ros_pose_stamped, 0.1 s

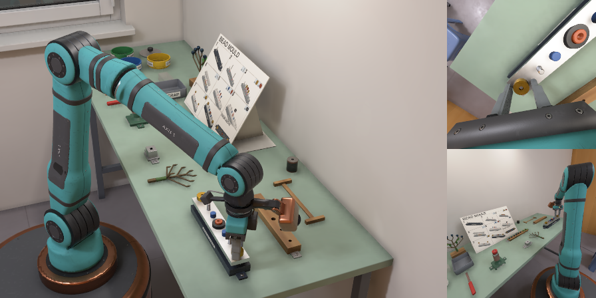R 468 -490 66, 0 0 -100, 41 91 0, 39. Camera 130 -1571 1050, 23 82 -52, 97 -26 1
pose: {position: {x: 0.4676, y: -0.4896, z: 0.0656}, orientation: {x: -0.212, y: -0.977, z: -0.001, w: 0.002}}
gripper: {position: 0.0389}

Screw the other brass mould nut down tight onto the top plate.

pose: {position: {x: 0.4678, y: -0.4896, z: 0.0651}, orientation: {x: -0.390, y: -0.921, z: -0.002, w: 0.002}}
gripper: {position: 0.0289}
